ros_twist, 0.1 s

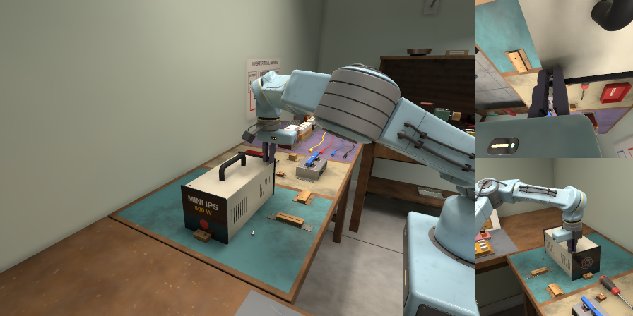R 566 37 931, 0 0 -100, 100 4 0, 7. Camera 276 684 1209, 48 -79 -37, -86 -52 -1

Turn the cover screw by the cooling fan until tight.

twist: {linear: {x: 0.012, y: -0.018, z: -0.006}, angular: {x: -0.01, y: 0.02, z: -2.28}}
gripper: {position: 0.000}
